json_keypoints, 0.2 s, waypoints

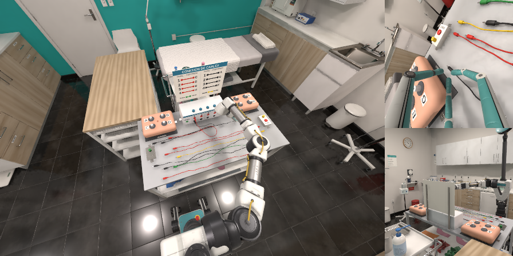R 718 -620 70, 6 -76 -65, -6 64 -76, 20, tips 0 -22 199, 12 6 199, -11 6 199. Base. Camera 151 -29 969, 53 -14 -84, -27 -96 0
{"arm": {"points": [710.4, -529.0, 147.1, 719.2, -633.1, 84.8, 716.7, -607.7, 54.5], "thumb": [0.0, -22.4, 199.3], "index": [11.6, 6.4, 199.4], "middle": [-11.5, 6.2, 199.3]}, "base": [0.0, 0.0, 0.000]}

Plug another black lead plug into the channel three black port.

{"arm": {"points": [713.8, -529.5, 121.0, 724.1, -633.8, 59.1, 721.4, -607.8, 28.1], "thumb": [0.0, -22.6, 199.3], "index": [11.5, 6.2, 199.3], "middle": [-11.2, 6.8, 199.1]}, "base": [0.1, -0.7, 0.000]}
